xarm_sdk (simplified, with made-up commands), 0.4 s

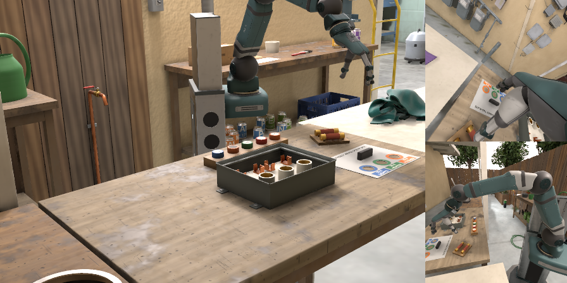R 296 -577 202, 0 0 -100, 36 -93 0, 96, tips 15 -12 123, 21 106 124, 4 106 125. Base. Camera -332 -2075 511, 11 95 -30, 99 -13 -3
arm.set_servo_cartesian([296.5, -577.4, 202.1, 180.0, 0.2, 21.1])
arm.set_gripper_position(850)
arm.move_thumb(15.0, -12.0, 123.1)
arm.move_index(21.2, 105.6, 124.3)
arm.move_middle(4.0, 106.3, 125.3)
base.move(0.0, 0.0, 0.0)

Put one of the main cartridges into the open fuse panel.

arm.set_servo_cartesian([278.5, -578.5, 171.2, 177.9, -4.0, 13.8])
arm.set_gripper_position(691)
arm.move_thumb(15.0, 0.0, 124.1)
arm.move_index(21.2, 90.4, 125.7)
arm.move_middle(4.1, 93.2, 125.3)
